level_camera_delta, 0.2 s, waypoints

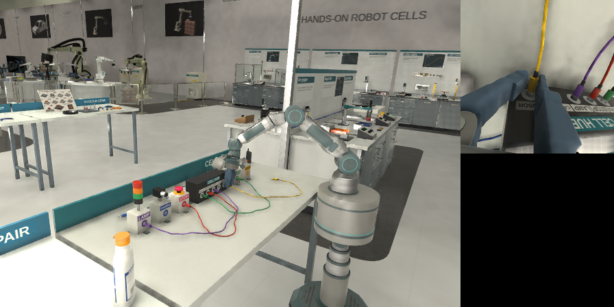R 10 691 1765, -15 97 -18, -54 -24 -81, 18. Base. Camera 736, 1 27 96, 100 -4 0

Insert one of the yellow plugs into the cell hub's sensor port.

R508481502 B500500500
